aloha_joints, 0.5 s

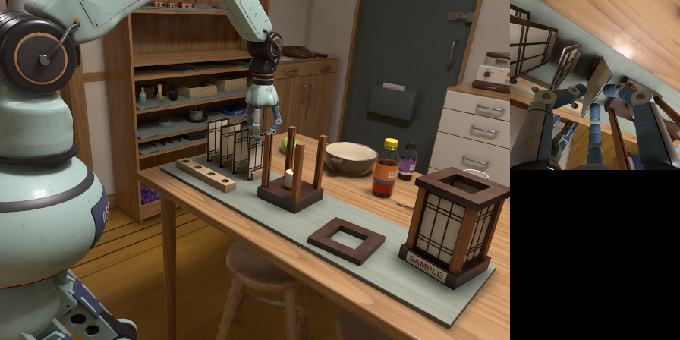R joints -33 47 79 -6 48 97, 485 328 149, 1 -1 -100, 50 -87 1, 29, tips 0 -23 146, 20 11 146, -19 11 146. Torso joints 285. Base. Camera 156 -765 510, 26 89 -38, 96 -26 6
[-0.581, 0.822, 1.380, -0.108, 0.834, 1.699, 0.21, 0.000, -0.023, 0.146, 0.020, 0.011, 0.146, -0.019, 0.011, 0.146, 0.285, 0.000, 0.000, 0.000]

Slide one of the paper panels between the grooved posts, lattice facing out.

[-0.581, 0.821, 1.381, -0.108, 0.833, 1.699, 0.13, 0.000, -0.015, 0.146, 0.014, 0.008, 0.146, -0.014, 0.009, 0.146, 0.285, 0.000, 0.000, 0.000]
